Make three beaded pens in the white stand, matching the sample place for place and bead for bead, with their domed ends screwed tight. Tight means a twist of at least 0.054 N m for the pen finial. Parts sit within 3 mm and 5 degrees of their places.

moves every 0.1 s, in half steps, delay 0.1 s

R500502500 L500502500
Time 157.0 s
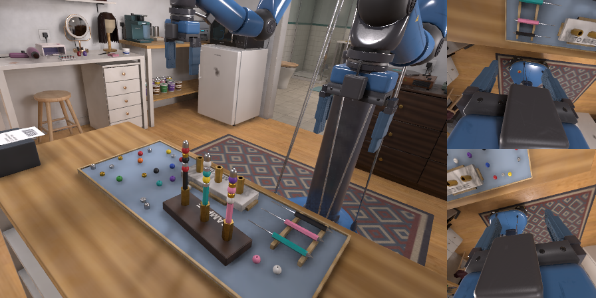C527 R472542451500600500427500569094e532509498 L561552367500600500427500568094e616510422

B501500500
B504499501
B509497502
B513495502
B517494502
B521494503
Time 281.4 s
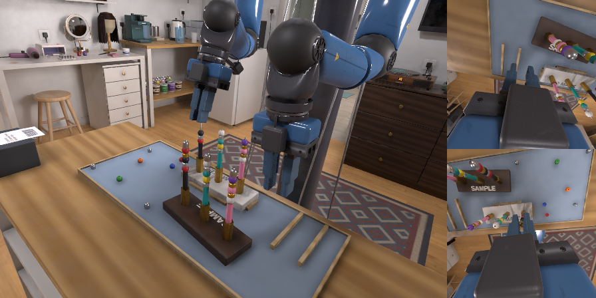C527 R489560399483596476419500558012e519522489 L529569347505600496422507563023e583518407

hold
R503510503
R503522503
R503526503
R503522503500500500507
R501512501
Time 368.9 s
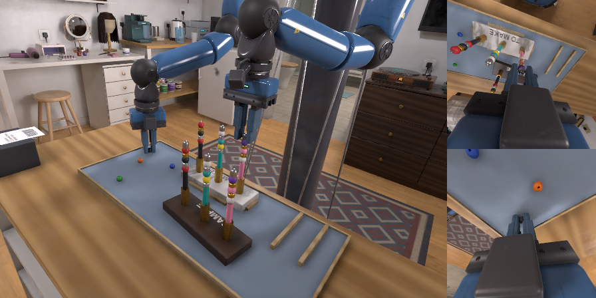C527 R450600433500600500409500459011e507514484 L515561380500600500588500453018e586514418

L501500501500392500500
L503500503500392500500
L503500503500394500500
L501500501500394500500
L501500501500392500500
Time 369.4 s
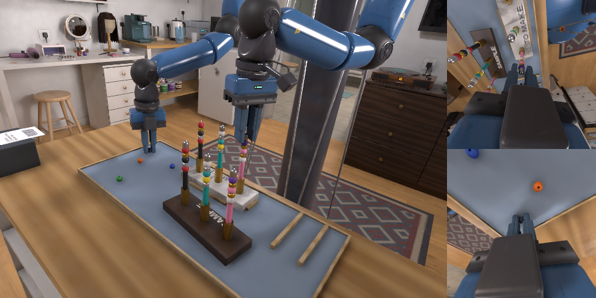C527 R450600433500600500409500459011e507514484 L515561381500600500586500551018e586514418

L501500501500392500500
L501500501500392500500
L501498501500394500500
L501498501500394500500
L501500501500392500500
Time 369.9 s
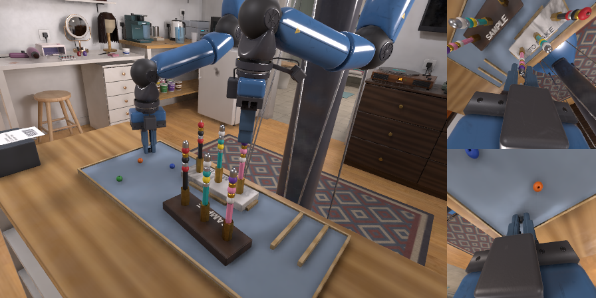C527 R450600433500600500409500459011e507514484 L515561380500600500500500600018e586514418

L501500501500392500500
L503500503500394500500
L503500503500394500500
L501500501500392500500
L501498501500392500500
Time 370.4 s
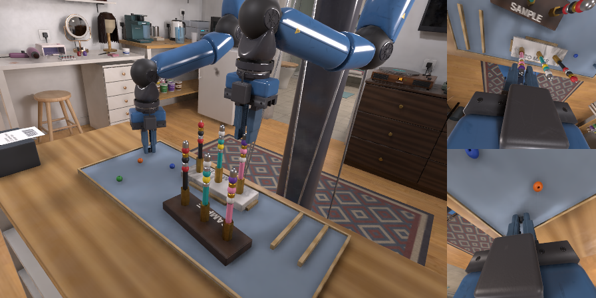C527 R450600433500600500409500459011e507514484 L516561381500600500414500552018e587514419

L501498501500394500500
L501500501500392500500
L501500501500392500500
L501500501500392500500
L501500501499394501500
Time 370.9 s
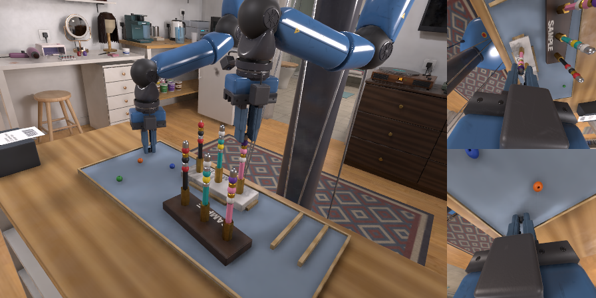C527 R450600433500600500409500459011e507514484 L516561380500600500412500453018e586514418

L503500503499394501500
L503500503500394500500
L501500501500392500500
L501498501500400500500
L501498501500414500500
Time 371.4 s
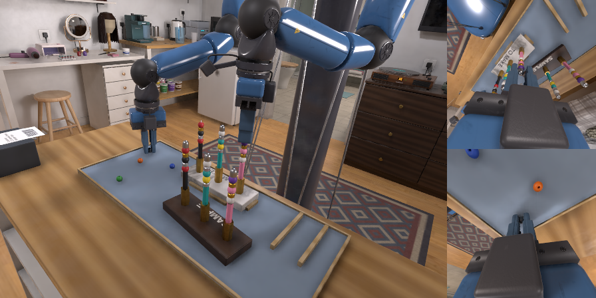C527 R450600433500600500409500459011e507514484 L516561381500600500494500400018e586514419

L501500501500440500500
L501500501499472501500
hold
L500500503500500500500
L500500503500500500490
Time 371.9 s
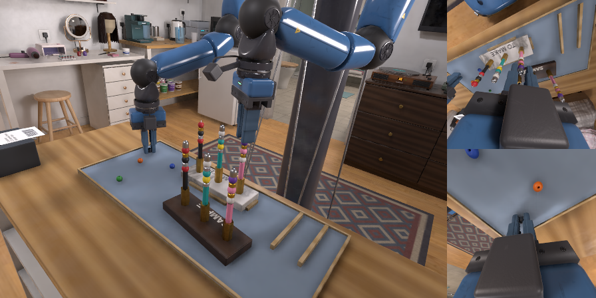C527 R450600433500600500409500459011e507514484 L516561380500600500530500405018e587514419

L501500501
hold
hold
hold
hold
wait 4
